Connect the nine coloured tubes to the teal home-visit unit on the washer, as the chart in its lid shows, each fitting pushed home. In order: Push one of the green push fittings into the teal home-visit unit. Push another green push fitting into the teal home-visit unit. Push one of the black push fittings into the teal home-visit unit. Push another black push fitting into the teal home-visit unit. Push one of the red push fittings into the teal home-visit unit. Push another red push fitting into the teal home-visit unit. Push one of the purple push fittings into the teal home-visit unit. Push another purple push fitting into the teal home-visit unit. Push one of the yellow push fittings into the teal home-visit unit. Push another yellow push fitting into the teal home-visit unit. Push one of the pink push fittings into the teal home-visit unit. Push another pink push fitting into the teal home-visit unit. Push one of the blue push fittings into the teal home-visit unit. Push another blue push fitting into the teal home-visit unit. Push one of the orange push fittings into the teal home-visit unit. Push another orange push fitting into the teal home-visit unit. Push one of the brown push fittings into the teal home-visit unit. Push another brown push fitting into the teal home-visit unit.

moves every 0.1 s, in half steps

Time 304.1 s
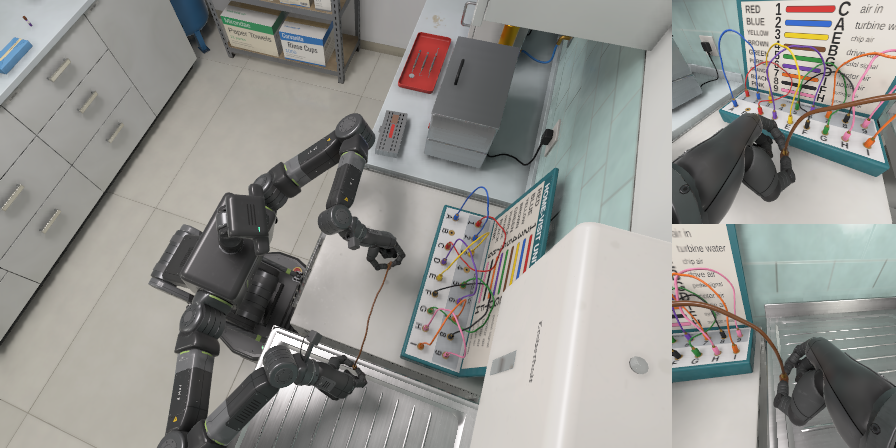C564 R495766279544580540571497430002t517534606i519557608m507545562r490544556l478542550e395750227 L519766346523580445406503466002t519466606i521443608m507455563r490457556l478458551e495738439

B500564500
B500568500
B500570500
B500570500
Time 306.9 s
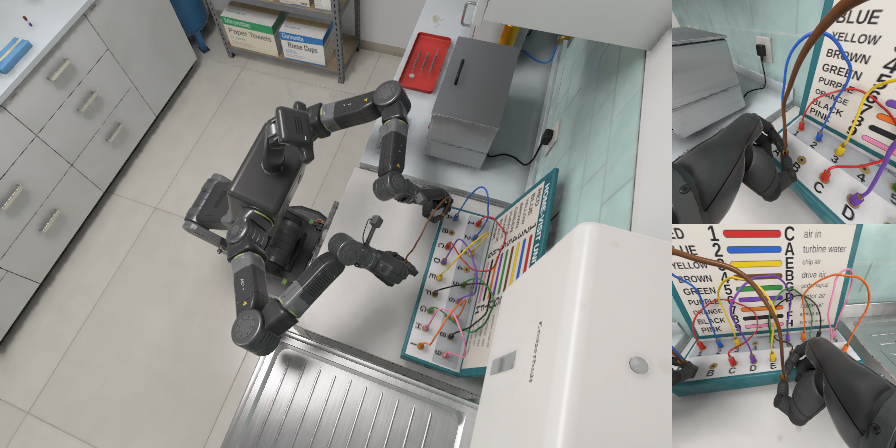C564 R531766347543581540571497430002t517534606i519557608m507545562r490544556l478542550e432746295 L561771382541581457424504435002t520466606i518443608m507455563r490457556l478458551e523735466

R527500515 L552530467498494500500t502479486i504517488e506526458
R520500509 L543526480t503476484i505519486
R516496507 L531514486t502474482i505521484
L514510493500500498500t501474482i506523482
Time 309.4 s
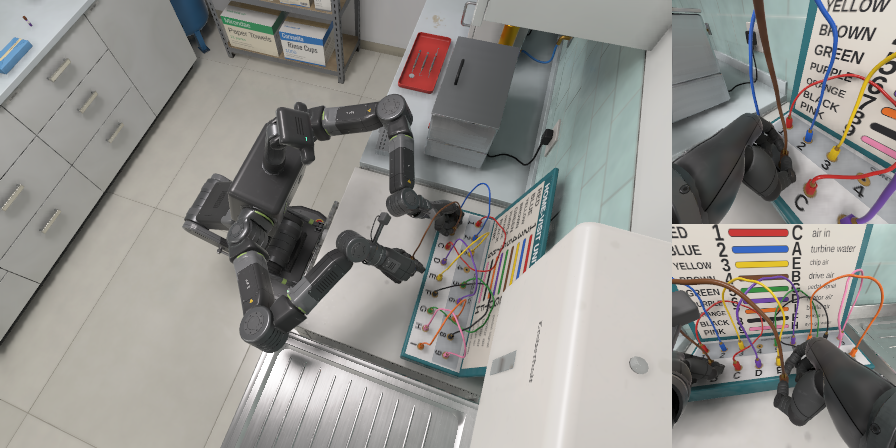C564 R535766348544580540571497430002t517534606i519557608m507545562r490544556l478542550e437745297 L570781377543579456425504434002t519466607i518443608m507454562r490457556l477458551e526742460

L500510502t500485492i503514492
L500512502t500483490i503516490
L500512502t501480488i504518488
L500512502t501478486i504520486
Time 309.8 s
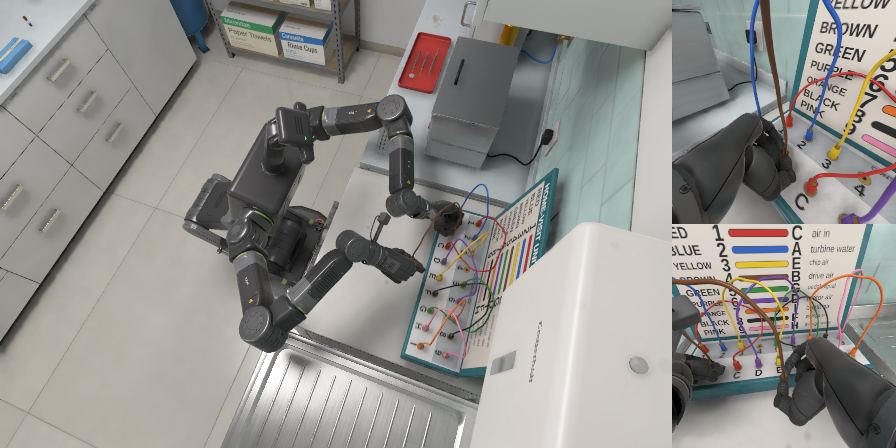C564 R535766348544580540571497430002t517534606i519557608m507545562r490544556l478542550e437745297 L570782377543579456425504434002t519466607i519443608m507454562r490457556l477458551e526743460

L500510502t501476484i504522484
Lt502474482i505524482
hold
hold
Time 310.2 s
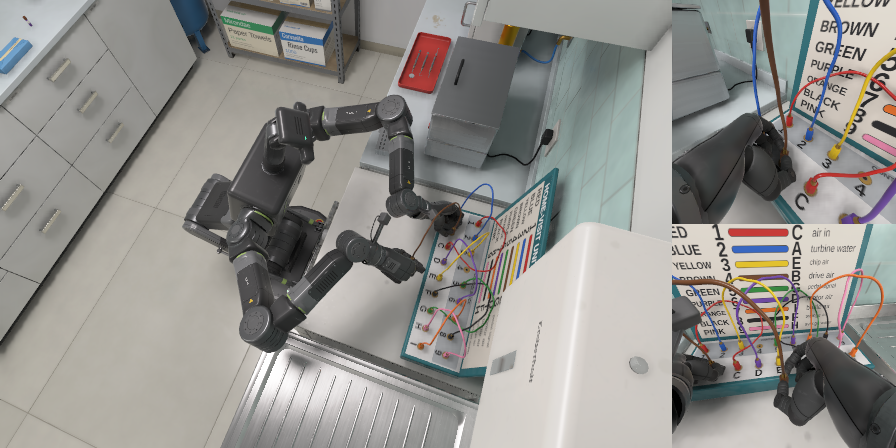C564 R535766348544580540571497430002t517534606i519557608m507545562r490544556l478542550e437745297 L570782377543579456425504434002t520465606i519443608m507454562r490457556l477458551e526743460

L500508502513500511500
L500508502523500521500e490492468
L500506502529500525500
L498506502529500525500
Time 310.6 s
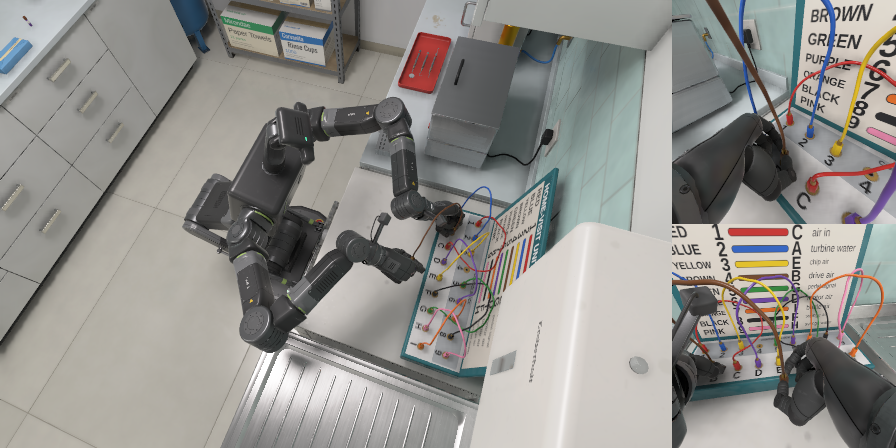C564 R535767348544580540571497430002t517534606i519557608m507545562r490544556l478542550e437746297 L570783377534588466425504434002t520465606i519443608m507454562r490457556l477458551e524741455

L498506502529500527500
L498508504527500525500
L496512504519500517500
L496518504
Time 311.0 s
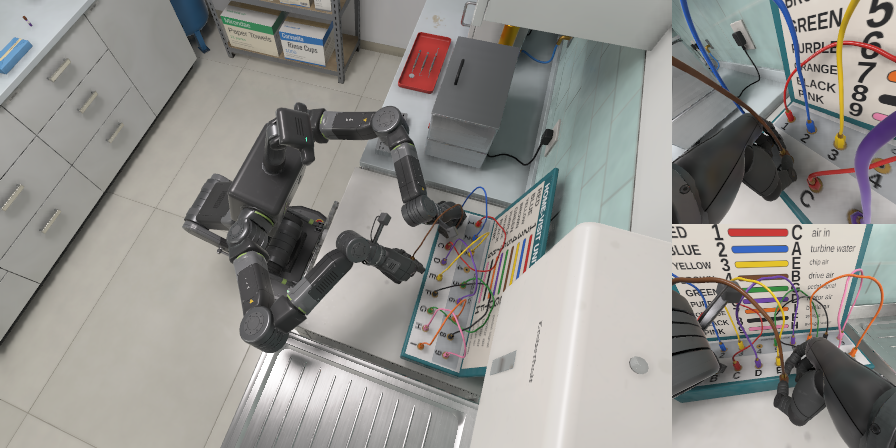C564 R535766348544580540571497430002t517534606i519557608m507545562r490544556l478542550e437745297 L569783378520596482424504435002t521465606i519443608m507454562r490457556l477458551e522741447

L496524504
L498528504
L500530504
L502524502
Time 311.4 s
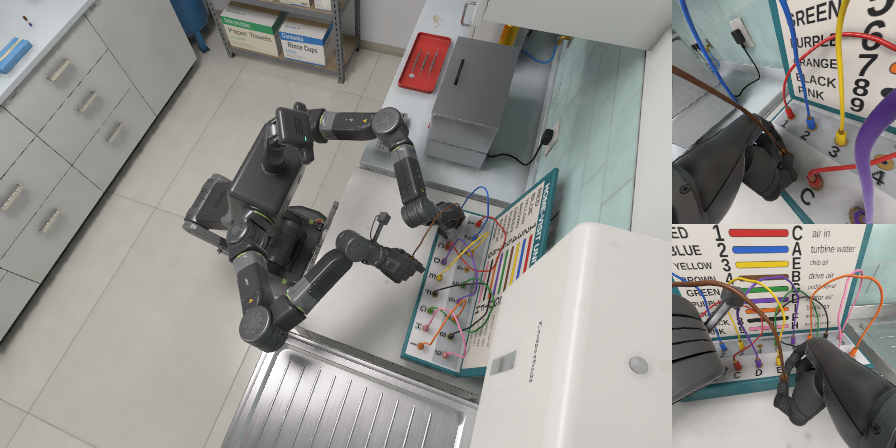C564 R535766349544580540571497430002t517534606i519557608m507545562r490544556l478542550e437745297 L569784378520596482424504435002t521465606i519443608m507454562r490457556l477458551e522742447

hold
L502526502
hold
hold
L500514502t500486493i503513493
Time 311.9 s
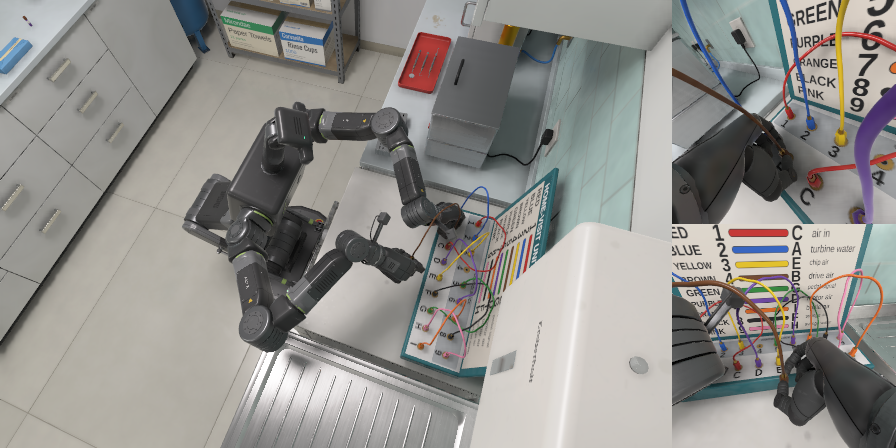C564 R535766349544580540571497430002t517534606i519557608m507545562r490544556l478542550e437746297 L569785378520596482424504435002t521466606i519443608m507454562r490457556l477458551e522743447

L500506504t500499500i500501500
L500502504t500501500i500499500
L500500504t500502500i500498500
L498496502t500502500i500498500
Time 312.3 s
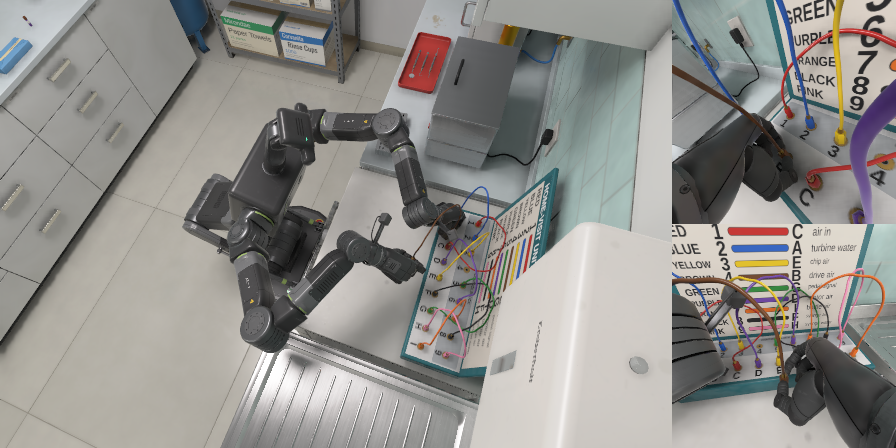C564 R535767348543581540571497430002t517534606i519557608m507545562r490544556l478542550e437746297 L569785378519597483424503435004t521467606i518442608m507454562r490457556l477458551e522743447

L496494502500500500500t500503500i500497500
L496492502t500504500i500497500
L496490502t499502500i499496500m500501503r500501502l500501502e496494496
L496482502t498499500m500502507r500503504l500501503e494490498
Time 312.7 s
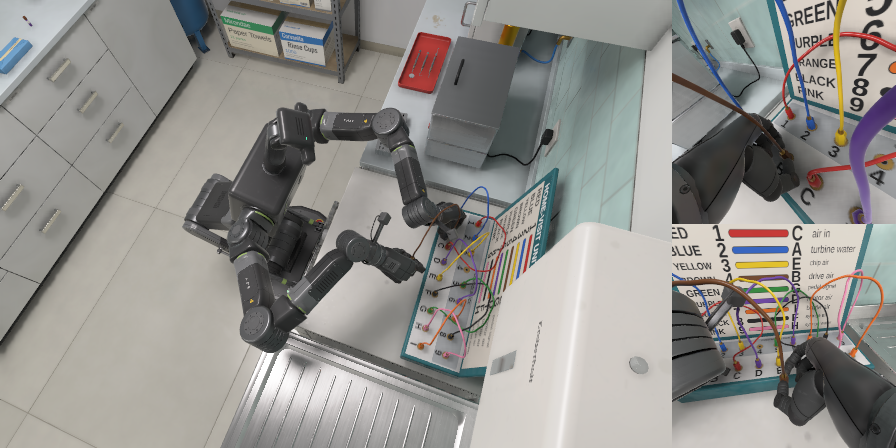C564 R535766349544580540571497430002t517534606i519557608m507545562r490544556l478542550e437745297 L569784378519597483424504435010t521471606i518438608m507455563r490457556l477458551e522742447

L494470504t498498500m500502507r500502506l501502505e492482494
L488456509t498499500m500501507r500501503l501501503
L481444513m500500505r500500502l501502504
L457450524r500500502
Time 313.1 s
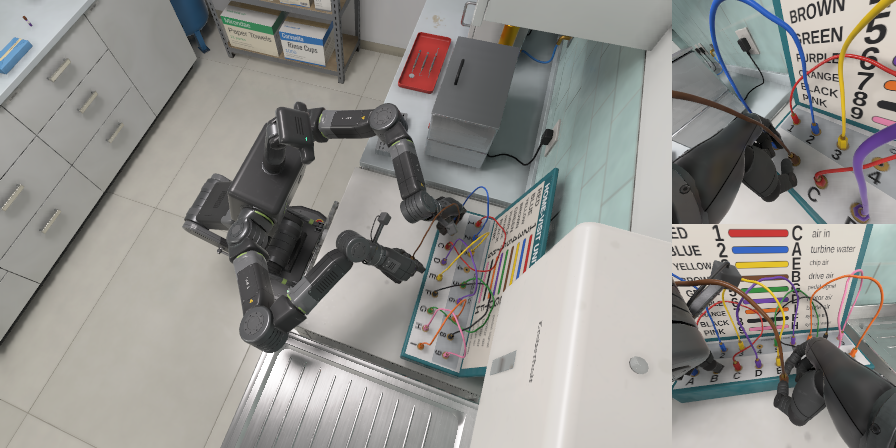C564 R535766348544580540571497430002t517534606i519557608m507545562r490544556l478542550e437745297 L567776379519597483424504435008t518470606i518436608m507457572r490460561l478460556e520737448

R502498504 L438460535498502500500t499503500i500497500m499500502l501501503e496464540
R512500503500506500500 L440474535494514496500t499504500i500496500r500500502e503470562
R522500505500512500500 L453484528486526495500m500500501r500500502e510482576
R536502506500520500500 L465494522482532495500r500500502l500500501e514496579
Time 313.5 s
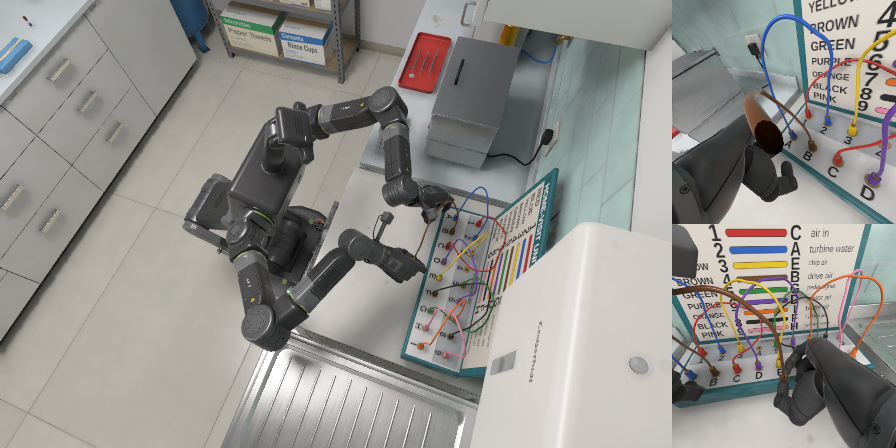C564 R537766349545580539568497427002t517534606i519557608m507545562r490544556l478542550e439744298 L556770384520595477419503442014t517473606i518433608m506457574r490460564l479461559e520731460

R548506508500526500500 L471498521482532495500r500500502
R552506507498532498500 L477494521482532493500
R550508505498536500500 L481494525480534493500
R550506505500538500500i502487492 L487492527480534493500
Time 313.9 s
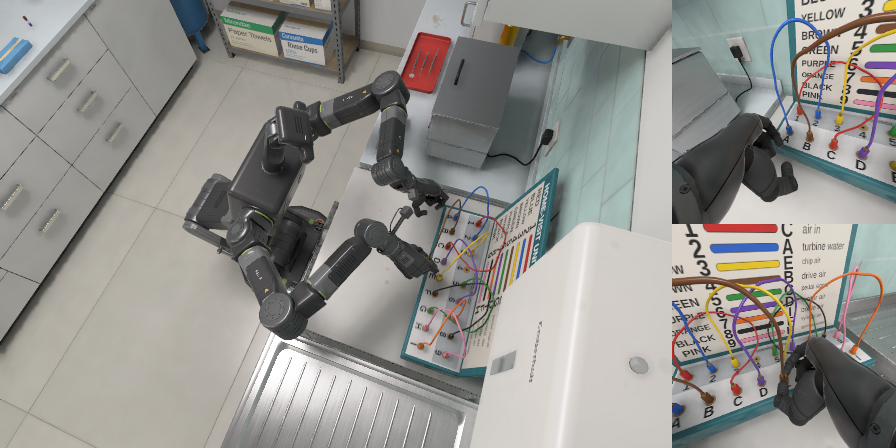C564 R548768349552580528552496414002t517534606i519557608m507545562r490544556l478542550e451741305 L551769388517590460408501462014t517474606i518432608m506457574r490460566l479461560e523733476

R552506505500538500500 L494492530480534493500
R554510503500538500500t501511494i501488492 L502492532482534491500
R558512503500536500500t502513494i501488493 L508490536482532491500
R566516501500526498500 L512490533486524495500
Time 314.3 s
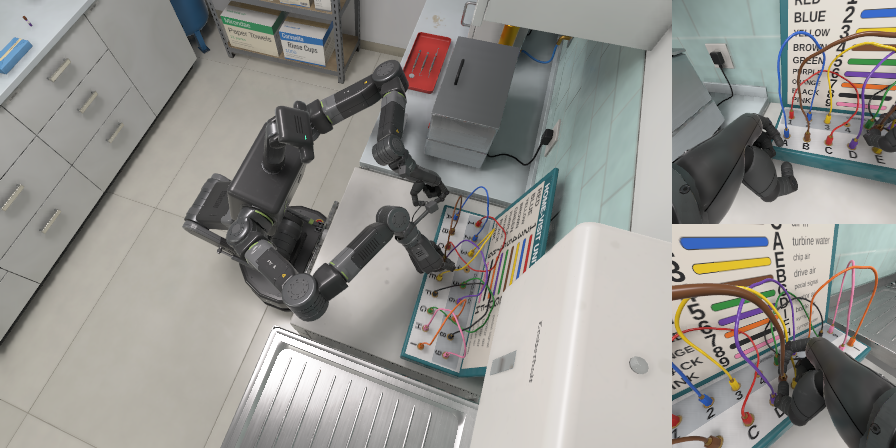C564 R560770349558581514528497404000t516535606i527555607m507545562r490544556l478542550e464739316 L551767393511583445401503484014t517474606i518432608m506457574r490460566l479461560e524740494

R572520496498514498500i494492495 L512490529492514498500e493520550
R566520493t504513493i494490494 L507494518496508498500e494510530
R556518491500502500500
R540514492 L498500500500500500500
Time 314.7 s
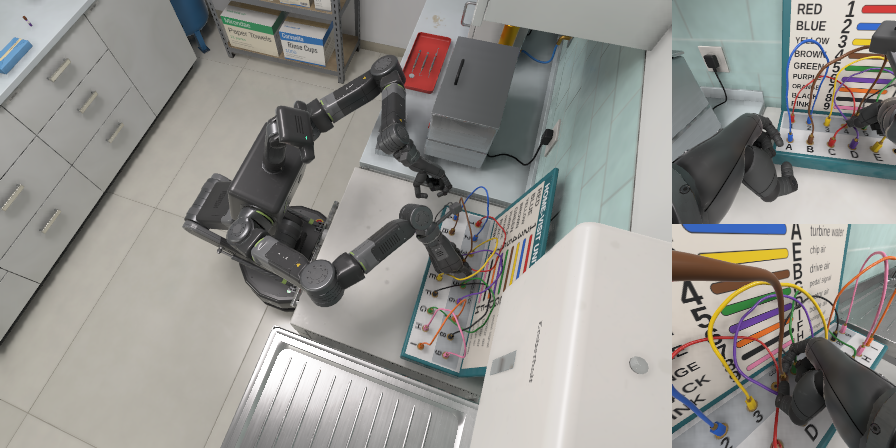C564 R573774348558581510521497402001t516535607i522557609m507545562r490544556l478542550e473742325 L553766398508580441400504491014t517474606i518432608m506457574r490460566l479461560e522743502

R530512494t503513493i499487492 L498498498
R516506497
R504502500500500498500
hold
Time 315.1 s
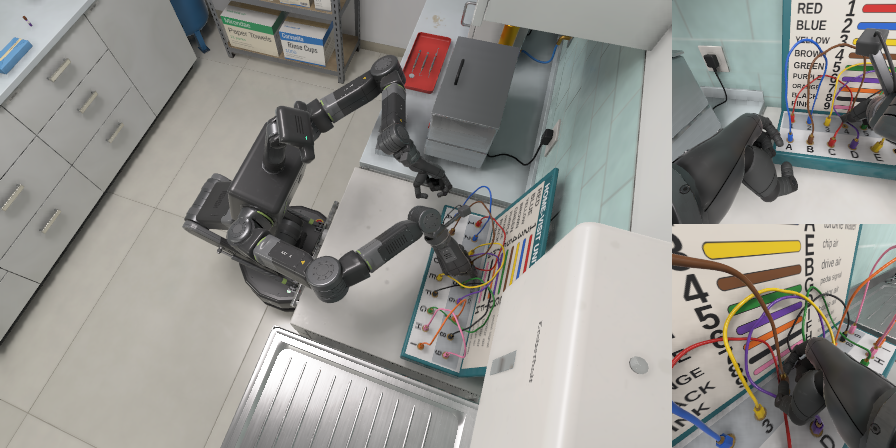C564 R578776348558581510521497402001t516535607i520557609m507545562r490544556l478542550e476744328 L553766397508580441400503491014t517474606i518432608m506457574r490460566l479461560e522743502

hold
hold
hold
R498498498 L498498498
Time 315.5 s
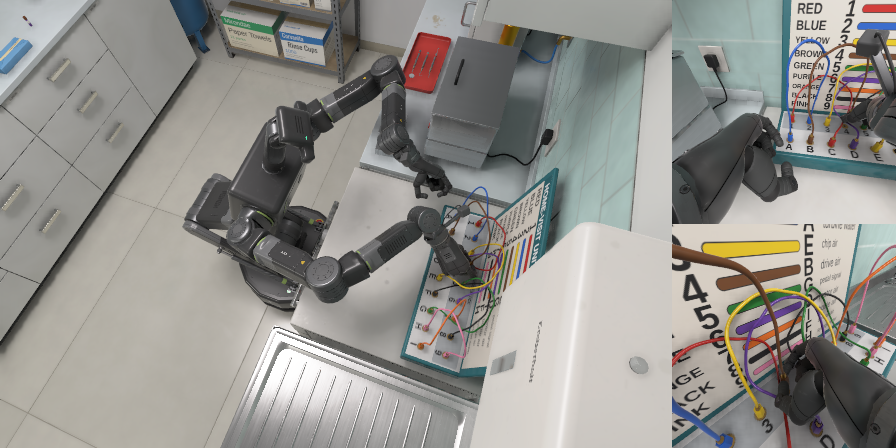C564 R578776347559580510521497402001t516535607i519557609m507545562r490544556l478542550e476744327 L553766397508580441400503491014t517474606i518432608m506457574r490460566l479461560e522743502

R498498496 L496498496
hold
hold
hold
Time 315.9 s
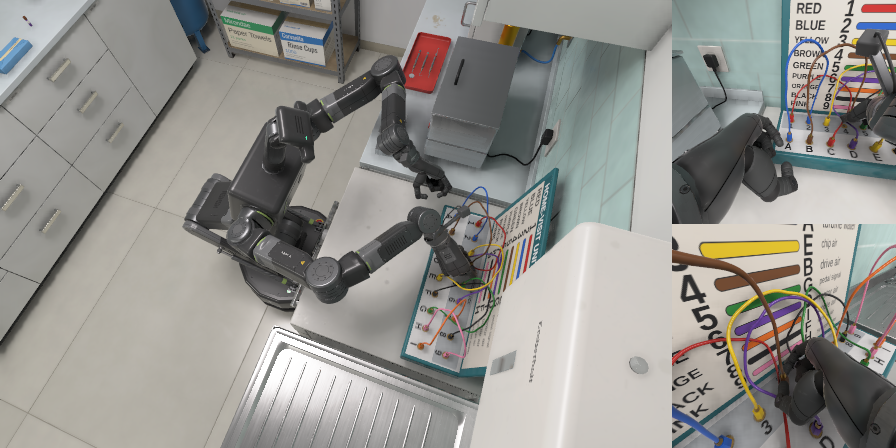C564 R578776347559580510521497402001t516535607i519557609m507545562r490544556l478542550e476744327 L553766397508580441400503491014t517474606i518432608m506457574r490460566l479461560e522743501

R496510498502500492500
R496520498503500488500
R496524498501500490500t503515492i502485491e495510488
R496520500t504517490i503483489
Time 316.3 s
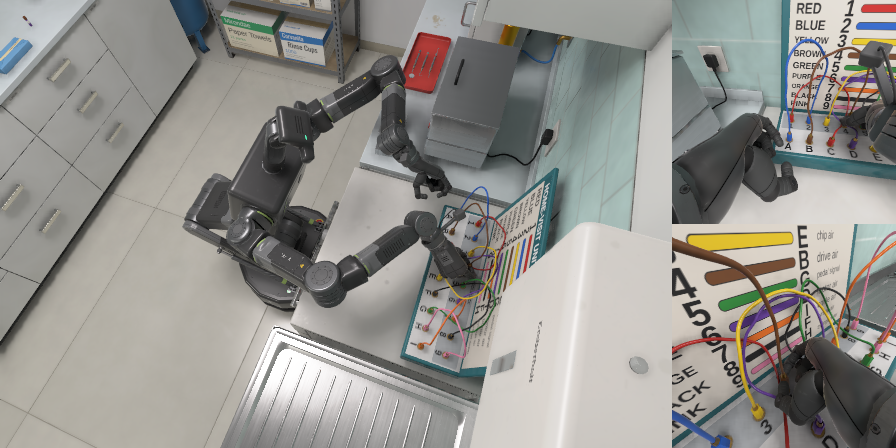C564 R577779347563577511521497402001t516535607i519557609m507545562r490544556l478542550e475746325 L553766397508581441400503491014t517474606i518432608m506457574r490460566l479461560e522743501

R498516502t504520488i503481487
R498516504t505522486i505479485
R500514504502500498500t505524483i506477482
R498514504t505526481i505475480
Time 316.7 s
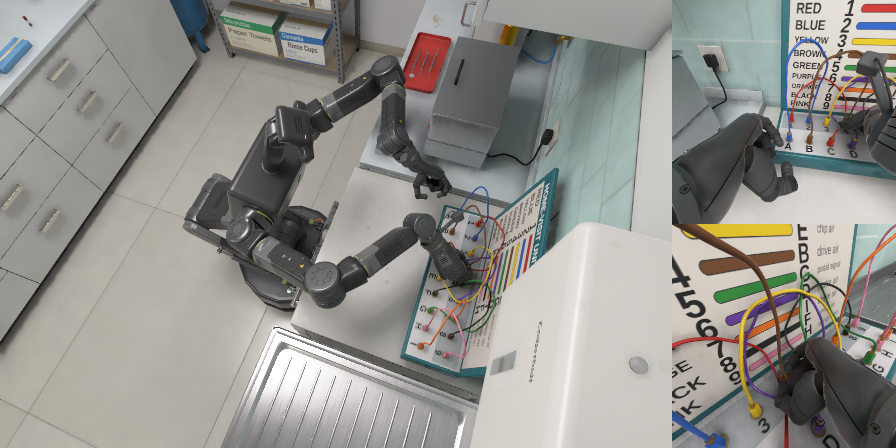C564 R577781347563577511521496402001t516535607i518557609m507545562r490544556l478542550e474746324 L553766397508580441400503491014t517474606i518432608m506457574r490460566l479461560e522742501

R498514502i506475480
R498516502
R500518502
R500520502
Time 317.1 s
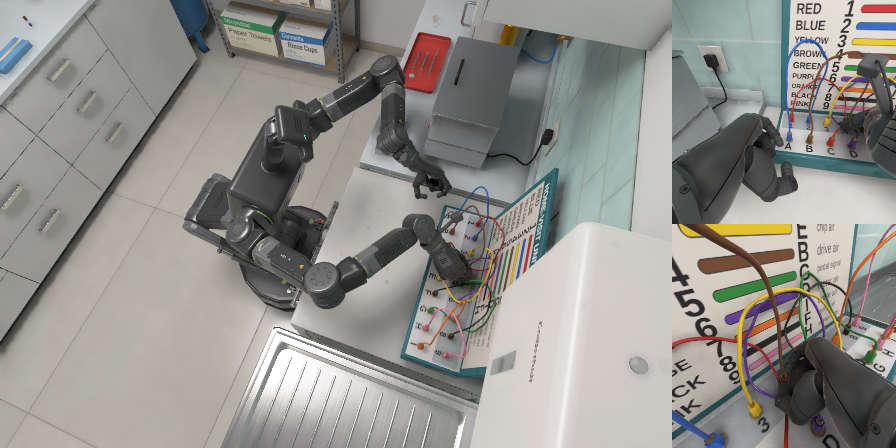C564 R577781347563577511522496402001t516535607i519557609m507545562r490544556l478542550e474746324 L552766397508580441400504491014t517474606i518432608m506457574r490460566l479461560e522742501

hold
hold
hold
hold
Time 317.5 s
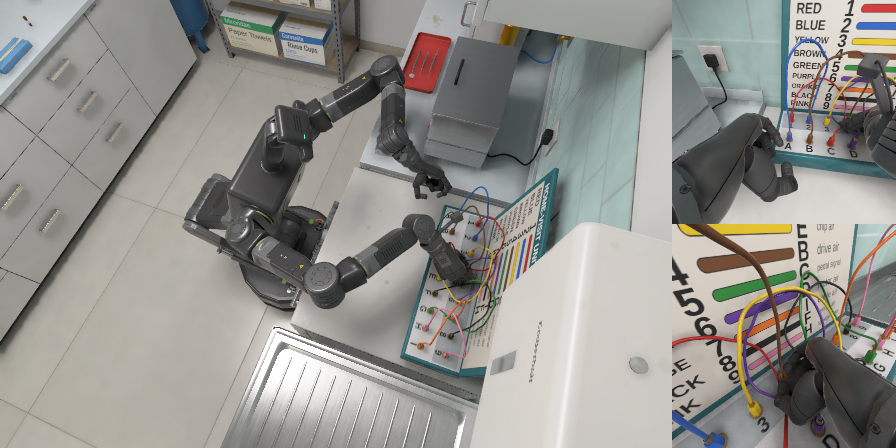C564 R577782347563577511522496402001t517535607i519558609m507545562r490544556l478542550e474747324 L552766397508580441400503491014t517474606i518432608m506457574r490460566l479461560e523743501

hold
hold
hold
R500504502
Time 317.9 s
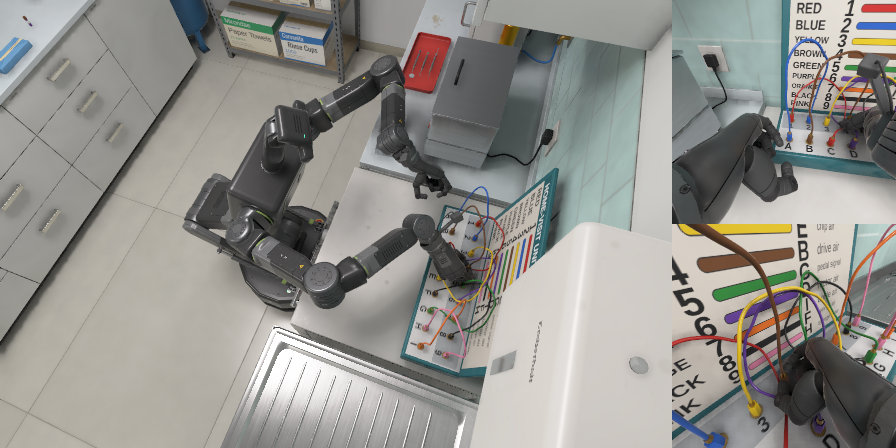C564 R577782347563577511522496402001t517535606i519557609m507545562r490544556l478542550e474747324 L553766397508580441400503491014t517474606i518432608m506457574r490460566l479461560e523743501

R500492504
R502488506
R502488508
R498494508
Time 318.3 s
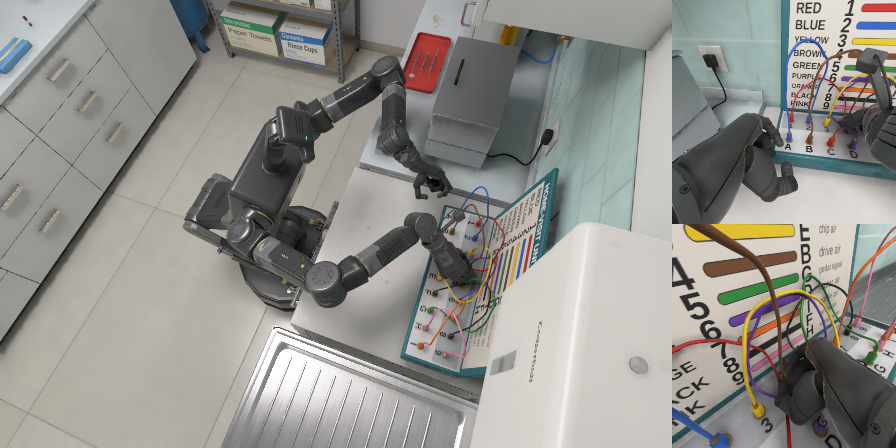C564 R578780347563577511521497402001t516535607i518557609m507545562r490544556l478542550e475746325 L553766397508581441400503491014t517474606i518432608m506457574r490460566l479461560e522742501

R498500504
R498506500
R498510500
R498512500
